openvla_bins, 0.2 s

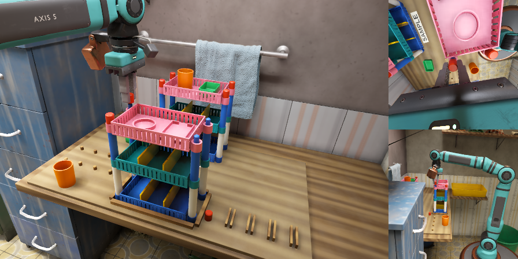R -176 -90 691, -5 88 48, -33 44 -84, 20. Camera 563, 5 -88 -48

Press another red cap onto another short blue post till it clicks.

128 134 131 128 128 128 23
